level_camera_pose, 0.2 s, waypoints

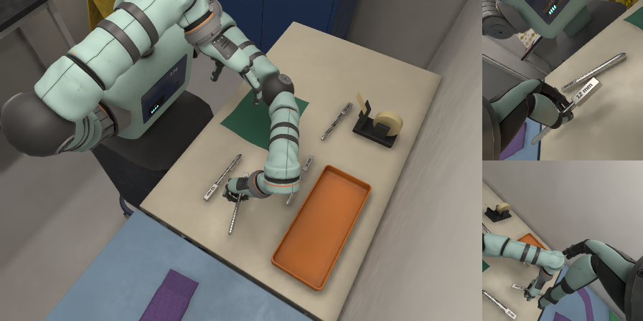R -14 492 470, 0 100 1, 85 0 -53, 81, tips 13 -10 103, 18 89 104, 3 90 105. L -10 824 394, 0 100 0, 98 0 -22, 8, tips 13 -30 103, 18 -50 104, 3 -51 105. Base. Camera 883, -1 85 52, 100 1 0
R496623367500600501585500447081t500500500i500500500m500500500 L498706349500600500598500478008t500500500i500500500m500500500 B500500500

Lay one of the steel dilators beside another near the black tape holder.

R497623367500600501585500447081 L501705352499600500600501507000t501488496i499508497m500504499
